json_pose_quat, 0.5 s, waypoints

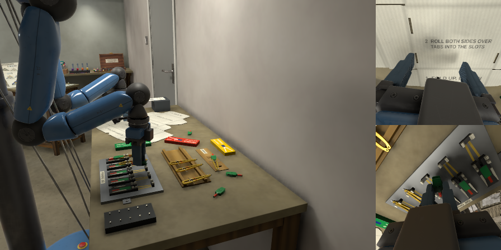R 256 -268 59, -5 2 -100, -73 -68 2, 19. L 400 287 57, 0 0 -100, 0 -100 0, 94. Base. Camera -37 -1020 441, 52 79 -31, 83 -55 -2
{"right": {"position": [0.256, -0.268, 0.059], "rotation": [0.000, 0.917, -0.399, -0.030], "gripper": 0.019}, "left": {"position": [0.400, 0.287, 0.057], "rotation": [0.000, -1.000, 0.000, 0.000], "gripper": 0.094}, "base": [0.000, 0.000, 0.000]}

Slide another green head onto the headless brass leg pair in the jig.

{"right": {"position": [0.187, -0.187, 0.055], "rotation": [-0.013, 0.983, -0.160, -0.085], "gripper": 0.009}, "base": [0.000, 0.001, 0.000]}
